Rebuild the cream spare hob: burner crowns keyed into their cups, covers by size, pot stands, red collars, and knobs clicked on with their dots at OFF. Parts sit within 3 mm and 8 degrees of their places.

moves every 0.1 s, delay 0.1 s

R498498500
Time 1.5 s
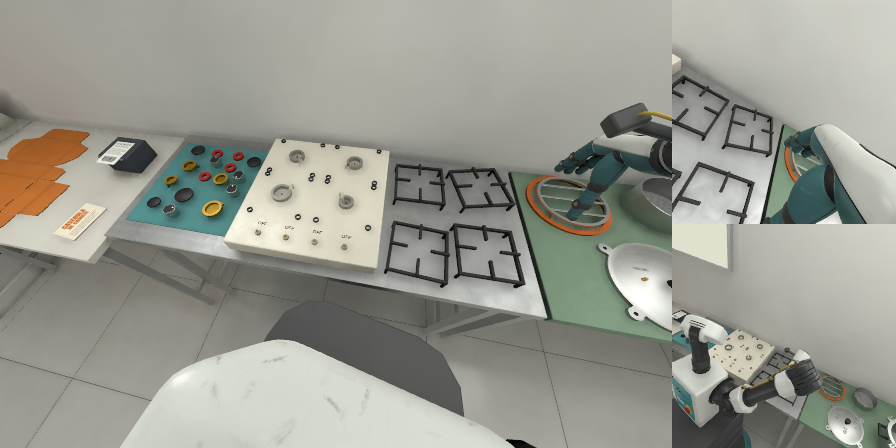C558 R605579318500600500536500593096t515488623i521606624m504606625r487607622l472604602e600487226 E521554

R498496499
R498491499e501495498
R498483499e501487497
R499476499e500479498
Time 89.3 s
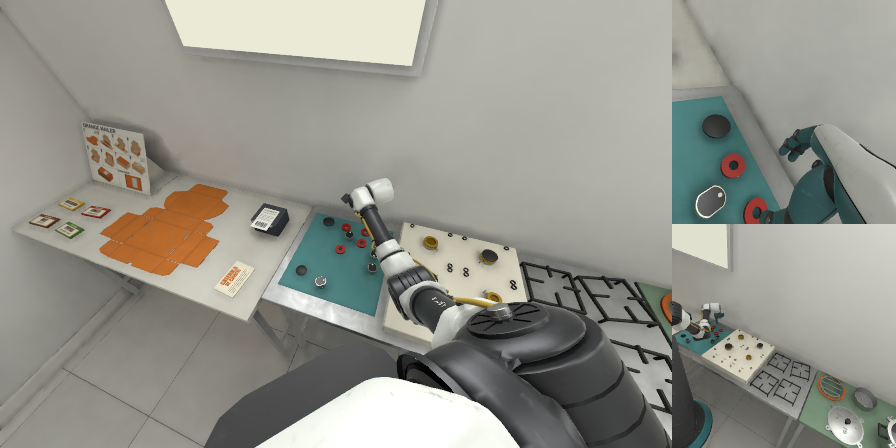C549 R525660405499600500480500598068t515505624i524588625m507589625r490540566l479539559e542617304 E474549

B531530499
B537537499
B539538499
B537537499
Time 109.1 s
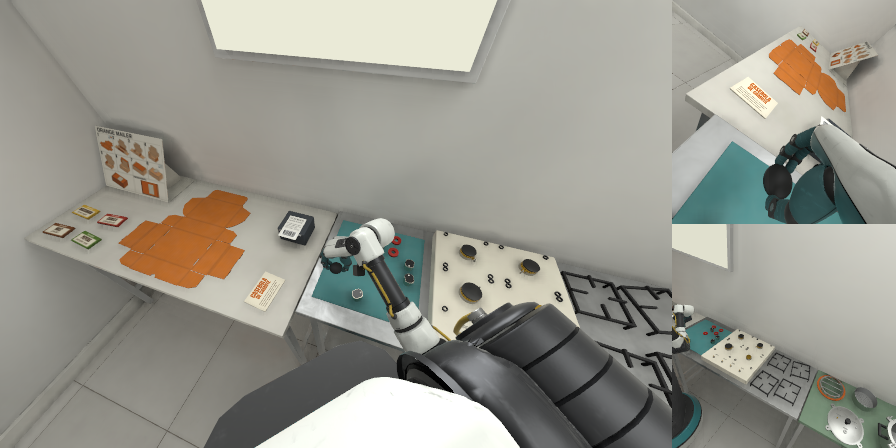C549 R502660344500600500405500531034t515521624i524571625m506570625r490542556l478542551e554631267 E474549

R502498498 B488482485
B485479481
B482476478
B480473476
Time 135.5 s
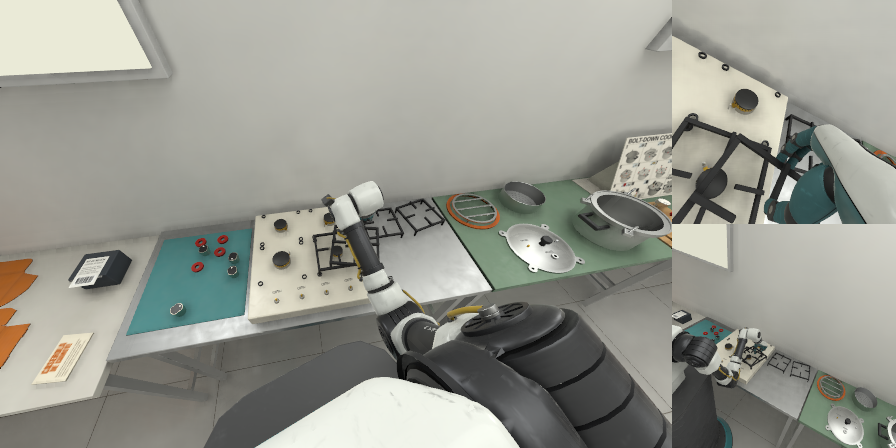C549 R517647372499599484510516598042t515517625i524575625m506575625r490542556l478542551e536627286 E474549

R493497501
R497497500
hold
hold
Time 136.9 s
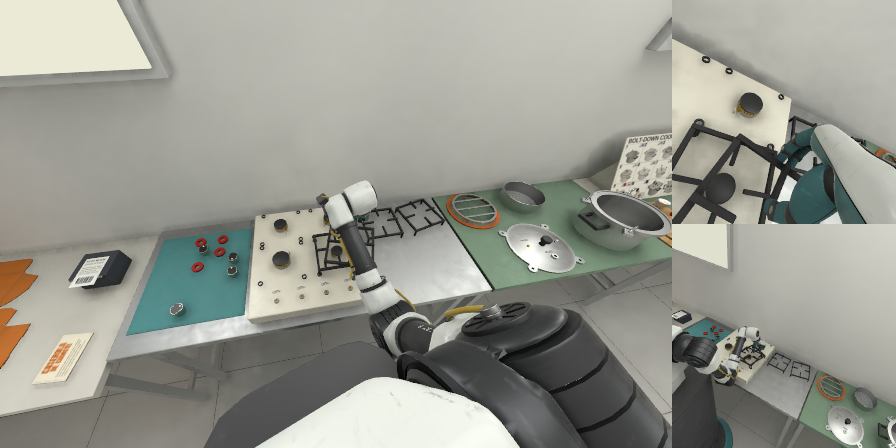C549 R515647372498599483511517598042t515517625i524575625m506575625r490542556l478542551e534627287 E474549

R500497499 B497487536
Rt501531492 B496483549
B495479560
B495476569
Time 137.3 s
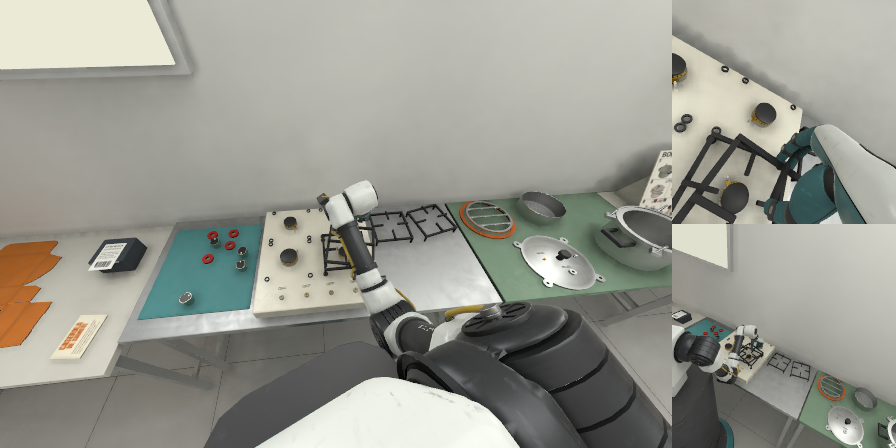C549 R515647373498599483511517598042t514517625i524575625m506575625r490542556l478542551e534627288 E474549

B495474573
B495473575
B495474574
B495476568
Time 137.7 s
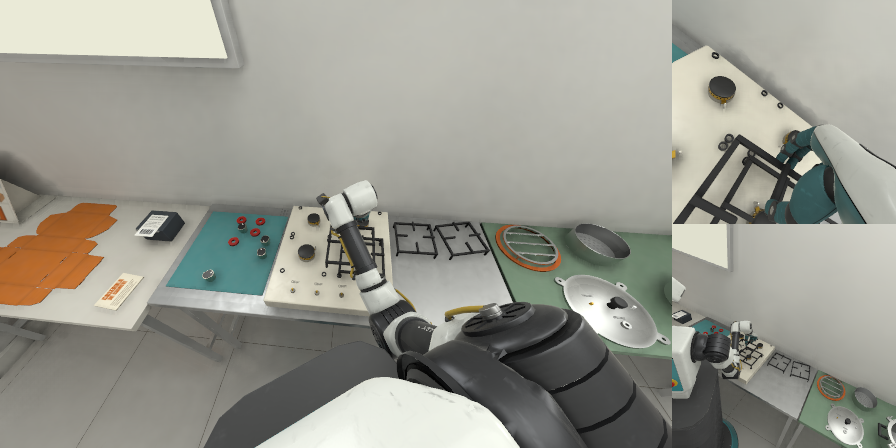C549 R515647373498599483511517598042t514517625i524575625m506575625r490542556l478542551e533627288 E474549

B495479560
B496483548
B497488534
B498494519
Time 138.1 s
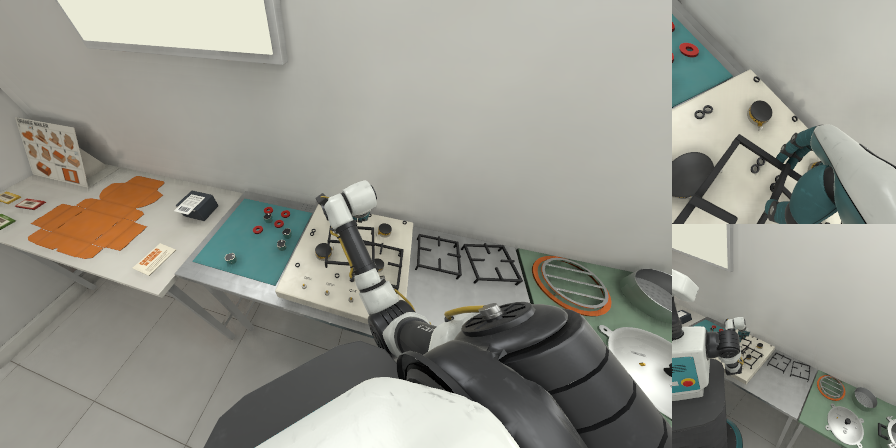C549 R514647372498599483511517598042t514517625i524575625m506575625r490542556l478542551e532627286 E474549

hold
hold
hold
hold
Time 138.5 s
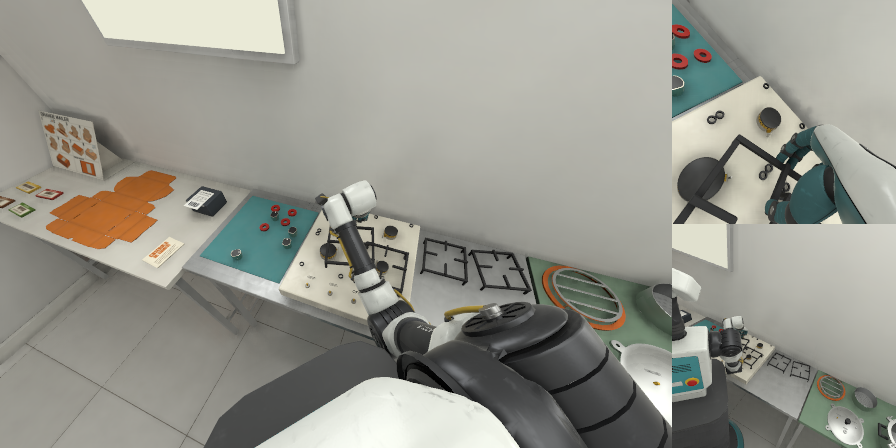C549 R514647372498599483511517598042t514517625i524575625m506575625r490542556l478542551e533627286 E474549

Rt503531491
hold
hold
hold
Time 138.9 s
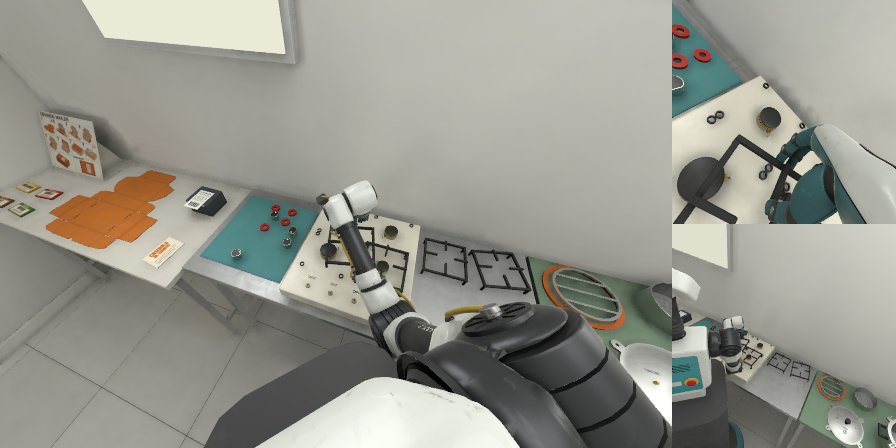C549 R515647372498599483511517598042t514517625i524575625m506575625r490542556l478542551e533627286 E474549

hold
R497497499499501500500
R495497501499502500500
R489497503499504500500
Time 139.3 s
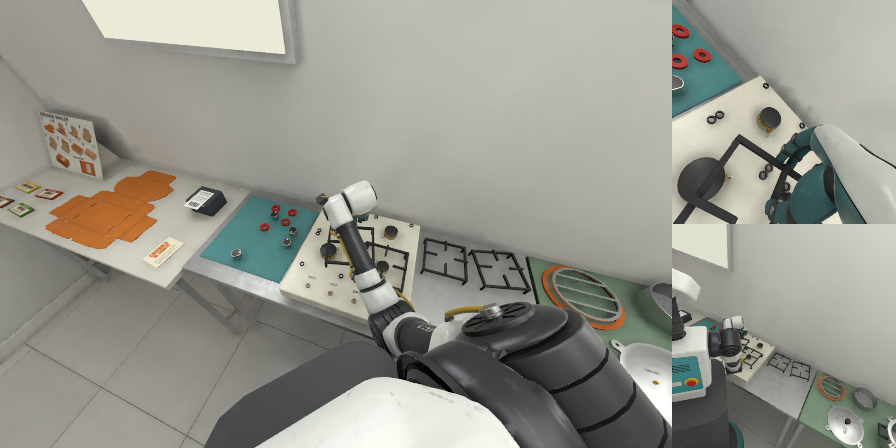C549 R514647373498599483512517598042t514517625i524575625m506575625r490542556l478542551e532626287 E474549

R484498505499506500500
R479500506499508500500
R476501508499509500500
R475503508499510500500
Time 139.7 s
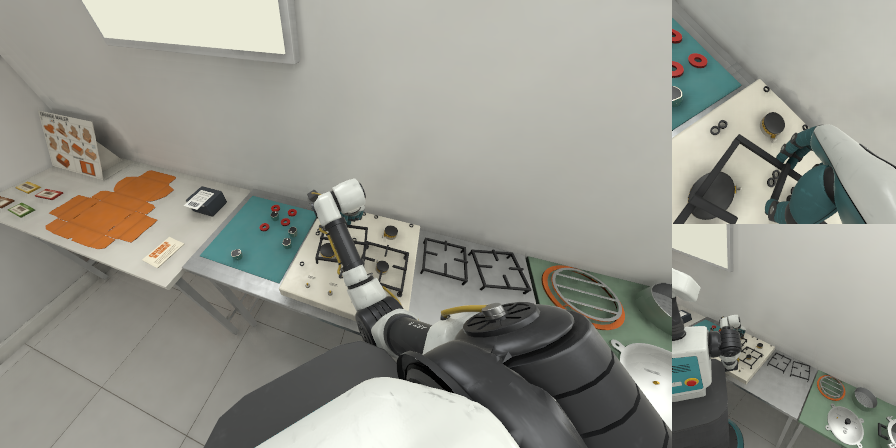C549 R506648376496598483522518596042t514517625i524575625m506575625r490542556l478542551e524624288 E474549

R477503508499509500500t504530492
R481503506499508500500
R486502504499505500500
R493500502499503500500
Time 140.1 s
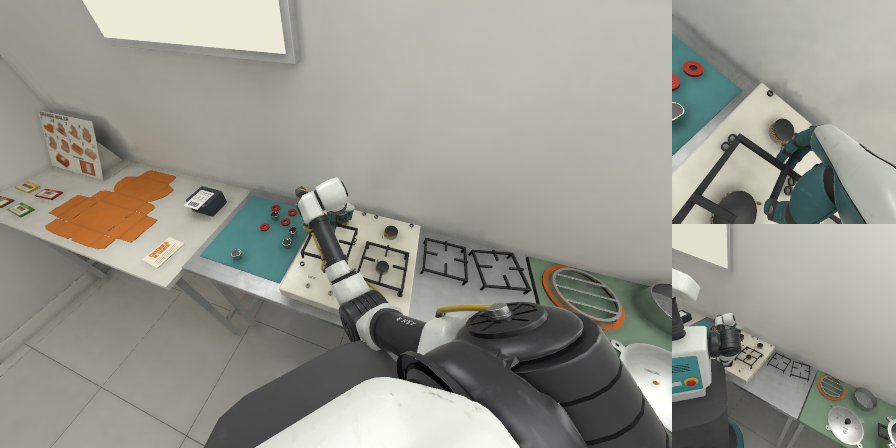C549 R500650378495598483531518593042t516517625i524575625m506575625r490542556l478542551e517621290 E474549

R497499500
hold
hold
hold
